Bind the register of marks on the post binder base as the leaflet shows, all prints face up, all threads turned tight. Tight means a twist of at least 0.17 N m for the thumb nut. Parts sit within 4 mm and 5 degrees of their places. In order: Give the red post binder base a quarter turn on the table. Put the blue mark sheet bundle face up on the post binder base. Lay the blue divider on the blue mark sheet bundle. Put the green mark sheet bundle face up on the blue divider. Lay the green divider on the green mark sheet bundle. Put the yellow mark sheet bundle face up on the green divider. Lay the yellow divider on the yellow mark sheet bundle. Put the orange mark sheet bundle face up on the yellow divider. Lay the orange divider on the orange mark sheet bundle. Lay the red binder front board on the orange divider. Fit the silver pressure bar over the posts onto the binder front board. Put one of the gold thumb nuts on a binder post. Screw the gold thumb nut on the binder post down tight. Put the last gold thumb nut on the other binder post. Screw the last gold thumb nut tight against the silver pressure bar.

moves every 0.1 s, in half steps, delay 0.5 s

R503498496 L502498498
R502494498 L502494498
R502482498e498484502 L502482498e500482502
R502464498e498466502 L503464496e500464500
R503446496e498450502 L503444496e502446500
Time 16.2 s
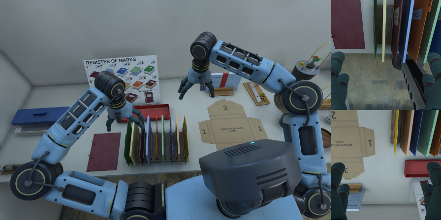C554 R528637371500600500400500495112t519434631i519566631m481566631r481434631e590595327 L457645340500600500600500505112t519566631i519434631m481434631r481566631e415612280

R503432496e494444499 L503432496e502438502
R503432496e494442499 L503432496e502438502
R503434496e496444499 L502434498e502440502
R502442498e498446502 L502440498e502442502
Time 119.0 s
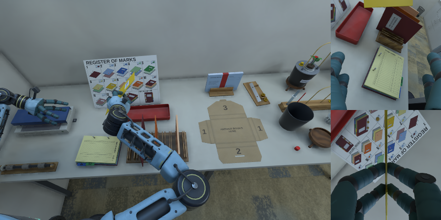C554 R441645372482542589433429520000t519495630i519506630m481506631r481495631e510631278 L372663368587549494519457412112t519566631i519434631m481434631r481566631e315660298

R442590414517520534500e444592476
R456596409514520531500e450584465
R464600407512518529500e454580456
R468602408512518529500t500528481m500458461r500541461e453574451
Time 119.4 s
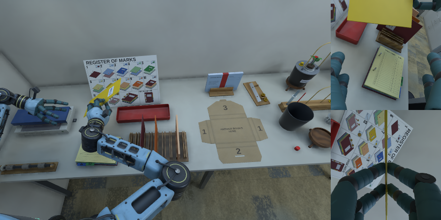C554 R421652366485529595453414519000t519495630i519506630m481506631r481495631e497646285 L372663368587549494519457412112t519566631i519434631m481434631r481566631e315660298

R468602408512518529500e449568449
R468602408512518529500e445564450
R469600412511516527500
R474598421512516523500
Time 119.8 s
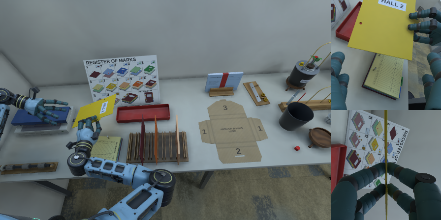C554 R411667353493518598472405516000t519495630i519506630m481506631r481495631e489661280 L372663368587549494519457412112t519566631i519434631m481434631r481566631e315660298

R482594441508512518500
R489588463
R496562481
hold
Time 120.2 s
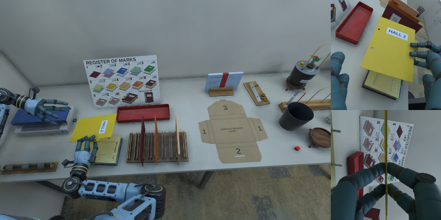C554 R407684338501512599490401512000t519495630i519506630m481506631r481495631e481672271 L372663368587549494519457412112t519566631i519434631m481434631r481566631e315660298

hold
R500502498
hold
hold
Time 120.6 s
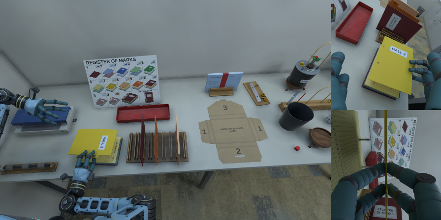C554 R404699329506507600500400507000t519495630i519506630m481506631r481495631e474677266 L371663368587549494519457412112t519566631i519434631m481434631r481566631e315660298

R502504498
R502508498
R503514496
R501516496e497498505
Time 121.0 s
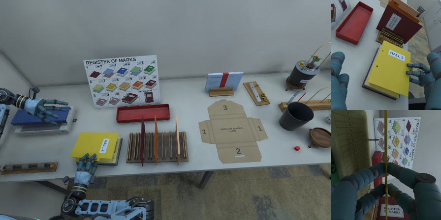C554 R404701329506508600500400508000t519495630i519506630m481506631r481495631e474677265 L372663368587549494519457412112t519566631i519434631m481434631r481566631e315660298

R500516498
R500514498
R500514498t500527482i500460462
R500514498498500500500
R500514498490500500500
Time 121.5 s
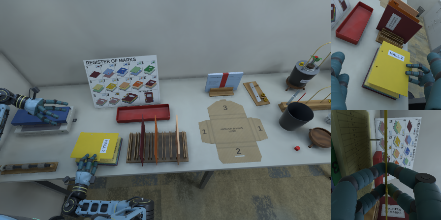C554 R404703328506508600500400508000t519495630i519506630m481506631r481495631e473678265 L372663368587549494519457412112t519566631i519434631m481434631r481566631e315660298

R500512498479500502500
R500512498473500503500
R500510498471500502500
R500508498479500502500
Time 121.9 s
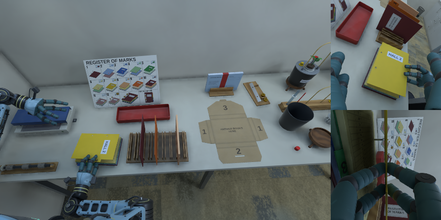C554 R404706328506508600500400508000t519495630i519506630m481506631r481495631e473678265 L371663368587549494519457412112t519566631i519434631m481434631r481566631e315660298

hold
hold
hold
hold
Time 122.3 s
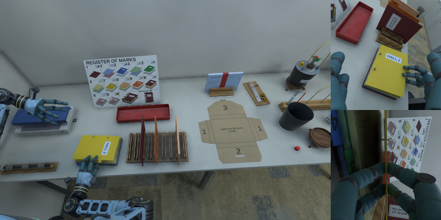C554 R404708329506518598501402518000t519495630i519506630m481506631r481495631e474677265 L372663368587549494519457412112t519566631i519434631m481434631r481566631e315660298

hold
hold
R504500499
hold
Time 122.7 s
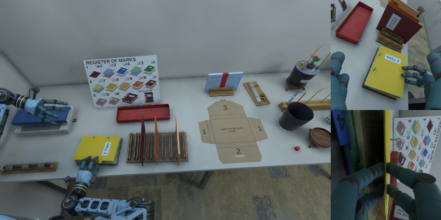C554 R404709328506525597501403525000t519495630i519506630m481506631r481495631e474677265 L372663368587549494519457412112t519566631i519434631m481434631r481566631e315660298

hold
R502500498
R502500498498500500500
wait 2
R500496498t500515492i500476484m500475484r500525484
R500494498t500500499i500500501m500501500r500501500
R500492498t500498500i500502500m500502500r500498500
